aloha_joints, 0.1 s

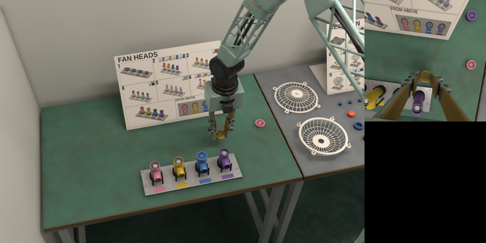R joints 59 48 112 0 19 31, 400 -617 880, 1 -1 -100, -100 1 -1, 38. Torso joints 215. Base. Camera 758 382 2144, -14 -64 -75, -98 22 -1
[1.030, 0.838, 1.956, 0.002, 0.337, 0.545, 0.22, 0.215, 0.000, 0.000, 0.000]

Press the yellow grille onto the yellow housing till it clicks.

[0.961, 0.798, 1.939, -0.002, 0.404, 0.615, 0.17, 0.215, 0.000, 0.000, 0.000]
